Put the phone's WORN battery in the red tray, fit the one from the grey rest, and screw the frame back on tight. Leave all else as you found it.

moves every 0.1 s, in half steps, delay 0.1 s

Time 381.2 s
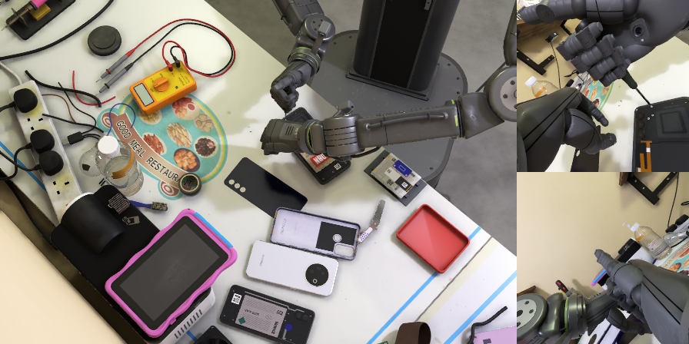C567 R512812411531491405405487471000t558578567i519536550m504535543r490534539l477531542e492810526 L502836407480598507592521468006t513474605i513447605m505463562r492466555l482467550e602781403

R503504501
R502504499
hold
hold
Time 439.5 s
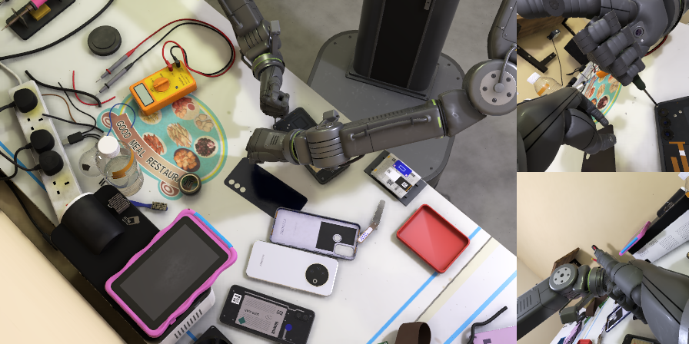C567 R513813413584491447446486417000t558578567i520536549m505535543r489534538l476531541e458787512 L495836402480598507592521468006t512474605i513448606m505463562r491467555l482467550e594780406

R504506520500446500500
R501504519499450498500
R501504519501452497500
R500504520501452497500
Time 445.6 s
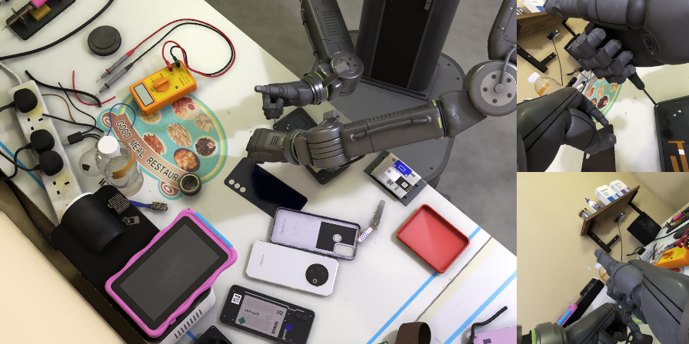C567 R498813406464490407408487537000t558578567i520536549m505535543r489534539l476531541e517819509 L495836402480598507592521468006t512474605i513448606m505463562r491467555l482467550e594780406

R507504501500482500500
R512504502500470500500
R516504502497462499500
R519504503497452499500e445488545
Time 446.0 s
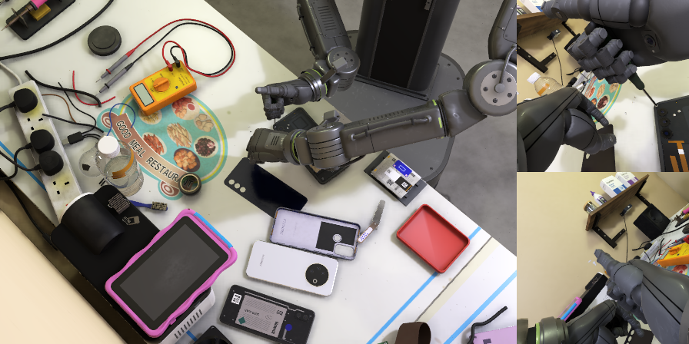C567 R500813406478491403404486523000t558578567i520536549m505535543r489534539l476531541e512818513 L495836402480598507592521468006t512474605i513448606m505463562r491467555l482467550e594780406

R522504506499444498500
R525504507499434498500
R526504511499428498500
R528504514497422499500l500501498
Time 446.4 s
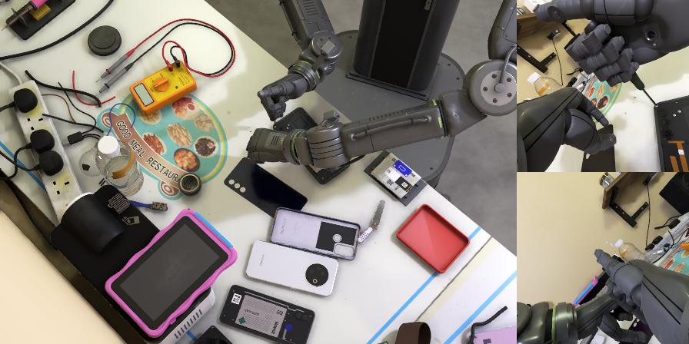C567 R504813406514491401402487488000t558578567i520536549m505535543r489534539l476531541e499814521 L495836402480598507592521468006t512474605i513448606m505463562r491467555l482467550e594780406

R527502517497418499500
R526502520500416500500
R525504522500416500500
R521504524502418499500
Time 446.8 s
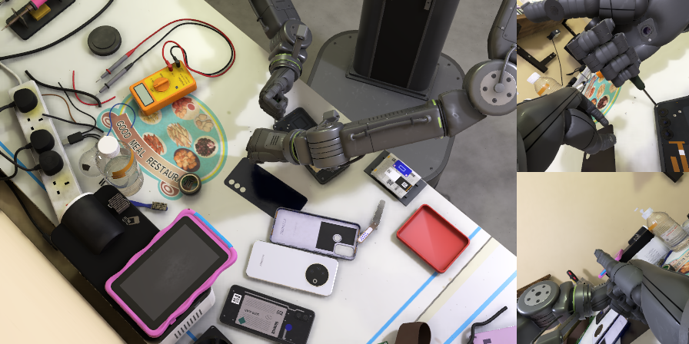C567 R510813409558490419419486444000t558578567i520536549m505535543r489534538l476531541e476802522 L495836402480598507592521468006t512474605i513448606m505463562r491467555l482467550e594780406

R517504525502420499500
R513504525502426499500
R507504523502434499500
R505504522502442499500
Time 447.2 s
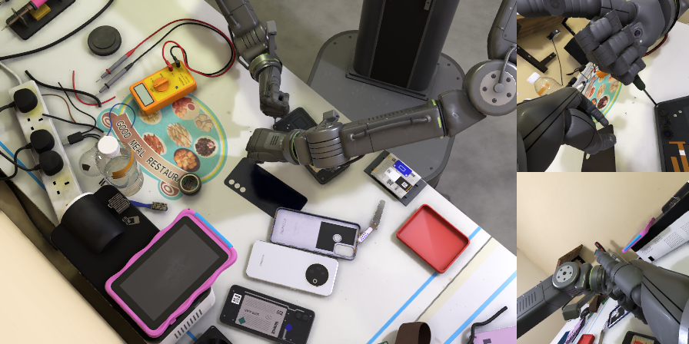C567 R514813414587490451450486414000t558578567i520536549m505535543r489534538l476531541e459788513 L495836402480598507592521468006t512474605i513448606m505463562r491467555l482467550e594780406

R504504520502448499500
R503504518502450499500
R501504519502452499500
R500504520502452499500
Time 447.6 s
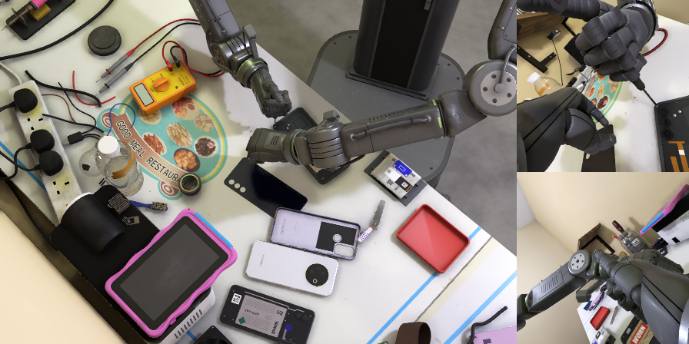C567 R515813418597491478477487404000t558578567i520536549m505535543r489534538l476531541e454781505 L495836402480598507592521468006t512474605i513448606m505463562r491467555l482467550e594780406

R499504518502452499500
R499504518502452499500
R497504519502452499500
R494504518502452499500
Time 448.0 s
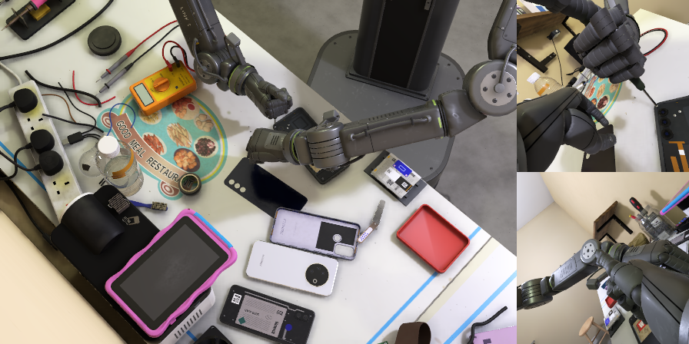C567 R514813422599491506505487401000t558578567i520536549m505535543r489534539l476531541e452778498 L495836402480598507592521468006t512474605i513448606m505463562r491467555l482467550e594780406

R494504518502452499500
R494504516502458499500
R495504513502464499500
R498500510
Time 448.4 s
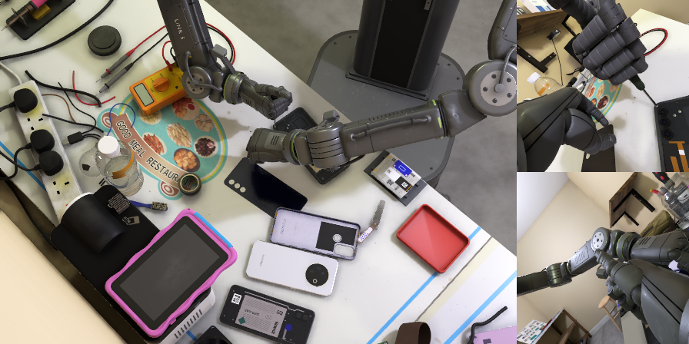C567 R513813425595491530529487405000t558578567i520536549m505535543r489534539l476531541e453778490 L495836402480598507592521468006t512474605i513448606m505463562r491467555l482467550e594780406

R500496506502488499500
R502492504
R501490502
R503490501
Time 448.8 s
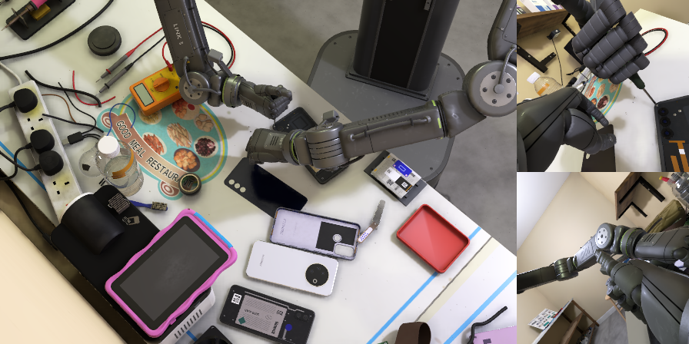C567 R513813426593491535534487407000t558578567i520536549m505535543r489534538l476531541e453777489 L495836402480598507592521468006t512474605i513448606m505463562r491467555l482467550e594780406

hold
hold
hold
R507496486500542500500
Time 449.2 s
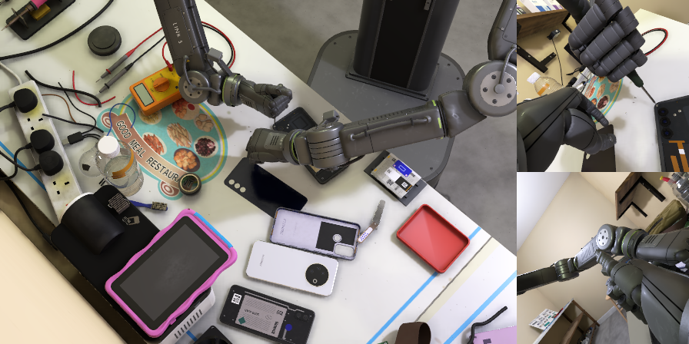C567 R513812426593490535534487407000t558578567i520536549m505535543r489534538l476531541e452777489 L495836402480598507592521468006t512474605i513448606m505463562r491467555l482467550e594780406

R512494471497586499500
R509494464497618499500
R503498462500628500500e528550614
R497502462504628500500
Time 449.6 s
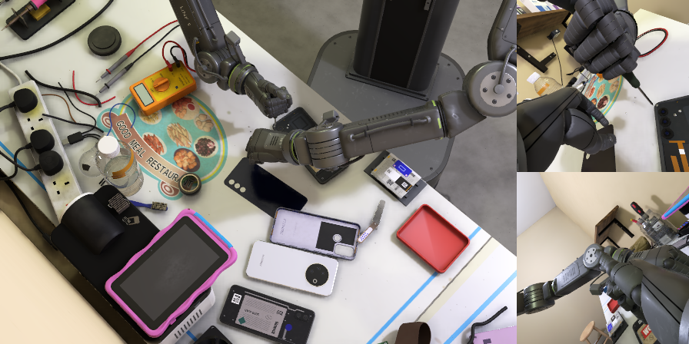C567 R514810417597489479477484404000t558578567i520536549m505535543r489534538l476531541e453781505 L495836402480598507592521468006t512474605i513448606m505463562r491467555l482467550e594780406

R491504463506628500500
R480504467506628498500
R469506472504630498500e695644572
R459508480504632498500e714628529
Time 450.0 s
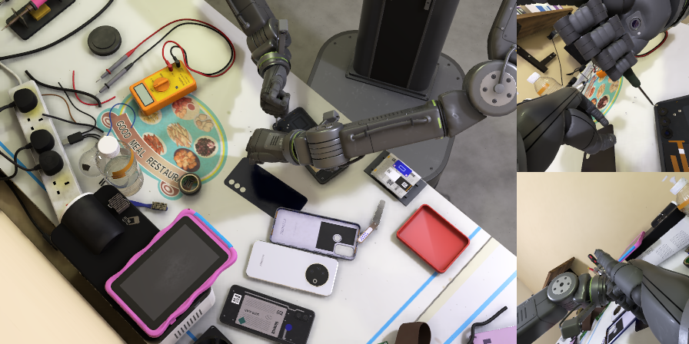C567 R510810409557488419418485445000t558578567i520536549m505535543r489534538l476531541e476802521 L495836402480598507592521468006t512474605i513448606m505463562r491467555l482467550e594780406

R454508484506634498500e719604484
R455510491506634498500e714580443
R459508495505626496500e691554413
R475508502503590497500
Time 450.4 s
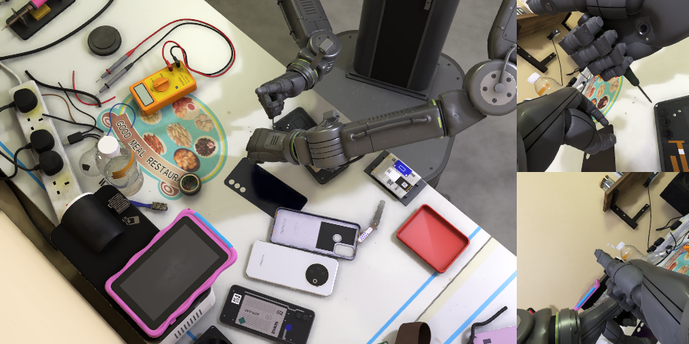C567 R500812406484489402402486517000t558578567i520536549m505535543r489534538l476531541e510817515 L495836402480598507592521468006t512474605i513448606m505463562r491467555l482467550e594780406

hold
R497504503
R499504503500506500500
R501504502
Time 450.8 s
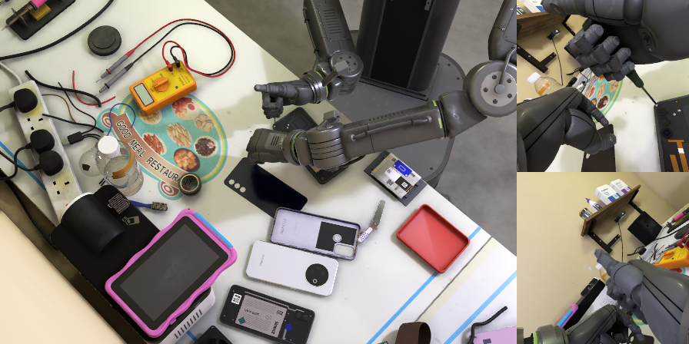C567 R497813406464490407408487537000t558578567i520536549m505535543r489534538l476531541e519819510 L495836402480598507592521468006t512474605i513448606m505463562r491467555l482467550e594780406

R503504501
hold
hold
hold
hold
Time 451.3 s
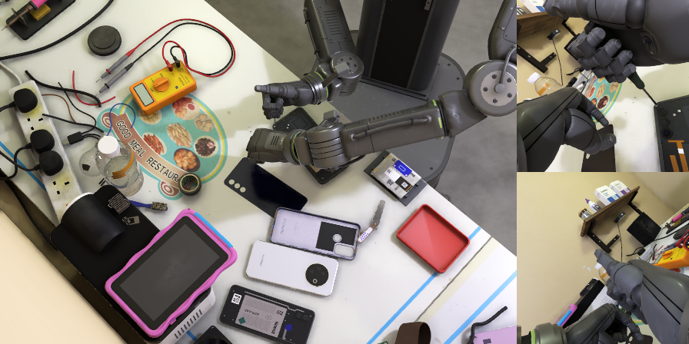C567 R497813406464490407408487537000t558578567i520536549m505535543r489534538l476531541e519819509 L495836402480598507592521468006t512474605i513448606m505463562r491467555l482467550e594780406

hold
R501502502
R502504504498498501500
R505504502498490501500
R507504501500482500500
R512504502499470498500
R514504503497462499500
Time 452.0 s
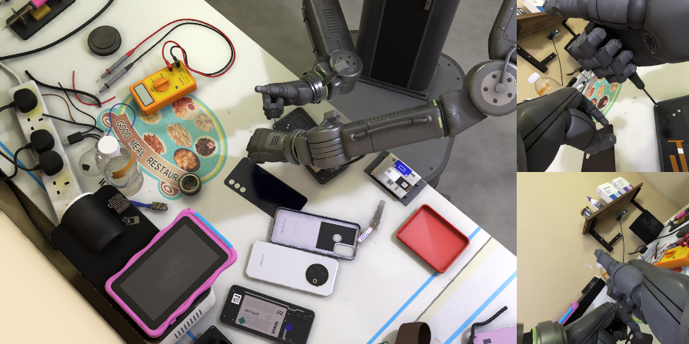C567 R498813406470491405406486531000t558578567i520536549m505535543r489534539l476531541e516818512 L495836402480598507592521468006t512474605i513448606m505463562r491467555l482467550e594780406

R519504503497452499500
R521504504498444501500
R525504507498434501500
R526504511500426500500
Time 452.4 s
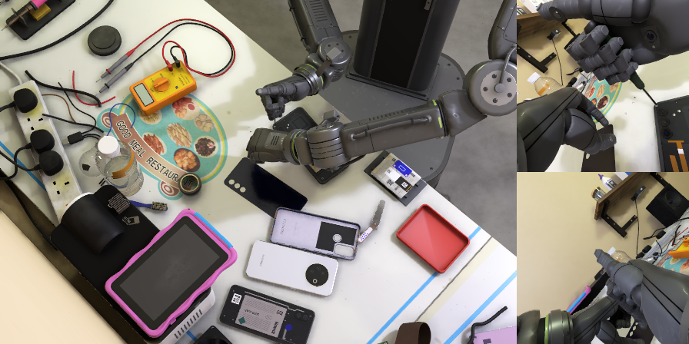C567 R502813406498491400401487504000t558578567i520536549m505535543r489534538l476531541e503815519 L495836402480598507592521468006t512474605i513448606m505463562r491467555l482467550e594780406

R528504514499420498500
R527504517497418499500e359432509
R526504520497416499500e355422491
R525504522500416500500e361412474
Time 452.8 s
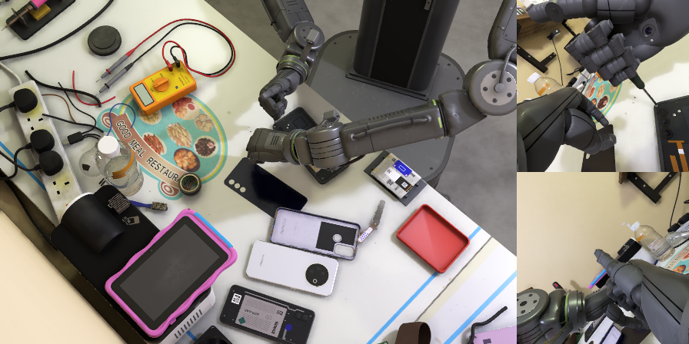C567 R508813408542490410410486459000t558578567i520536549m505535543r489534538l476531541e481805523 L495836402480598507592521468006t512474605i513448606m505463562r491467555l482467550e594780406

R521504524502418499500
R516506523502420499500
R512506523502426499500
R510506524502434499500
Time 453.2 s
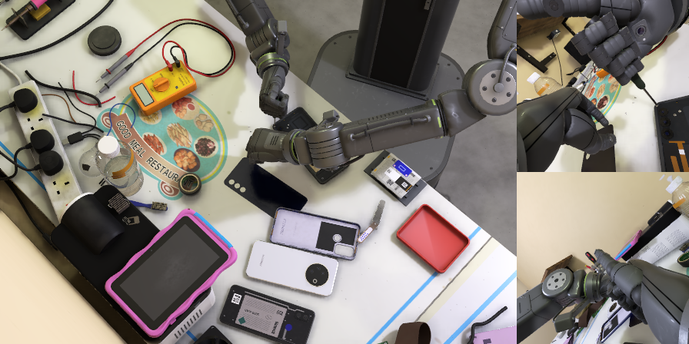C567 R513813412579490439438486423000t558578567i520536549m505535543r489534538l476531541e461790515 L495836402480598507592521468006t512474605i513448606m505463562r491467555l482467550e594780406

R507504521499442498500
R504504520499448498500
R501504519499450498500
R501504519502450499500
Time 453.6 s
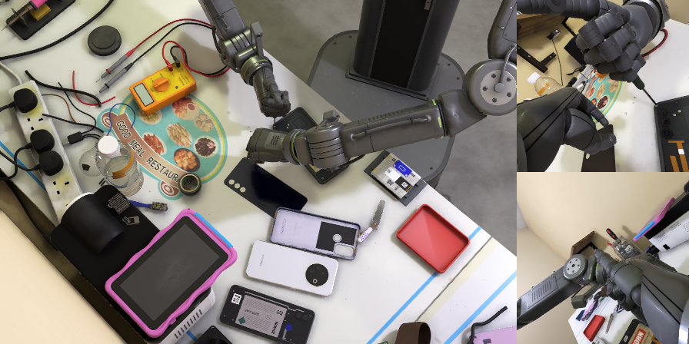C567 R514813417594491468467486407000t558578567i520536549m505535543r489534538l476531541e454782507 L495836402480598507592521468006t512474605i513448606m505463562r491467555l482467550e594780406

R500506520502452499500
R500506520502452499500
R499504518499452498500
R497504519499452498500
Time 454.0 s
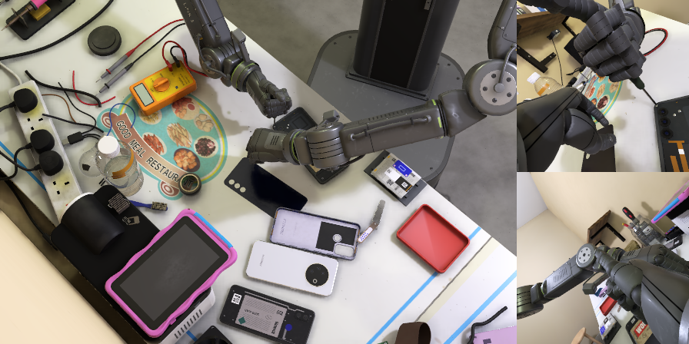C567 R515813420599491495494487401000t558578567i520536549m505535543r489534539l476531541e452778499 L495836402480598507592521468006t512474605i513448606m505463562r491467555l482467550e594780406

R496506517501452497500
R494506518502452499500
R495506515502456499500
R496504512502464499500
